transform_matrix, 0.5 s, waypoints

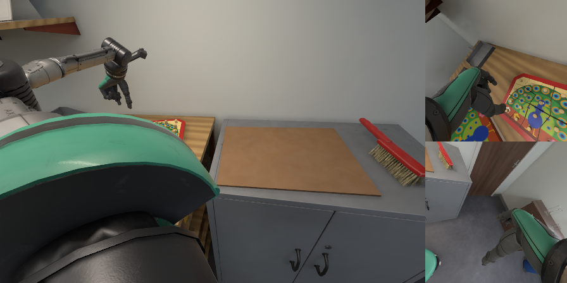R 319 -301 1205, 0 0 -100, 100 0 0, 96, tips 15 -12 123, 21 106 124, 4 106 125, -13 107 122, -28 104 102. L 89 835 1073, 0 0 -100, 45 -89 0, 34, tips 15 -13 124, 15 -80 125, 7 -43 74, -10 -41 66, -22 -39 59. Base. Head 60 35. Camera 78 76 1359, 36 71 -60, 86 -50 -7
right matrix: -0.001 1.000 -0.005 0.319 1.000 0.001 -0.004 -0.301 -0.004 -0.005 -1.000 1.205; gripper: 0.096; thumb: 0.015 -0.012 0.123; index: 0.021 0.106 0.124; middle: 0.004 0.106 0.125; ring: -0.013 0.107 0.122; little: -0.028 0.104 0.102
left matrix: 0.895 0.446 0.000 0.089 0.446 -0.895 0.002 0.835 0.001 -0.002 -1.000 1.073; gripper: 0.034; thumb: 0.015 -0.013 0.124; index: 0.015 -0.080 0.125; middle: 0.007 -0.043 0.074; ring: -0.010 -0.041 0.066; little: -0.022 -0.039 0.059
base: 0.000 0.000 0.000
head: 1.049 0.606

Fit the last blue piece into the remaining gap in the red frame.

right matrix: -0.001 1.000 -0.002 0.320 1.000 0.001 0.000 -0.300 0.000 -0.002 -1.000 1.205
left matrix: 0.895 0.446 -0.004 0.082 0.446 -0.895 0.000 0.837 -0.004 -0.001 -1.000 1.080; index: 0.015 -0.081 0.126; ring: -0.010 -0.040 0.066
base: 0.000 0.000 0.001
head: 1.033 0.605
